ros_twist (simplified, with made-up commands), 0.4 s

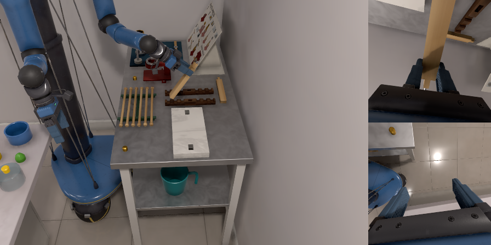R 348 -396 209, 30 -4 -95, 58 -79 21, 94. L 580 171 218, 67 42 -61, -53 85 -1, 31. Base. Camera 1102 -927 989, -33 67 -67, 89 45 1

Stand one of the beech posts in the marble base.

right_twist: {linear: {x: 0.000, y: 0.000, z: 0.000}, angular: {x: 0.00, y: 0.00, z: 0.00}}
right_gripper: {position: 0.094}
left_twist: {linear: {x: 0.011, y: -0.102, z: 0.025}, angular: {x: 0.37, y: -0.61, z: -0.04}}
left_gripper: {position: 0.000}
cmd_vel: {linear: {x: 0.000, y: 0.000}, angular: {z: 0.000}}
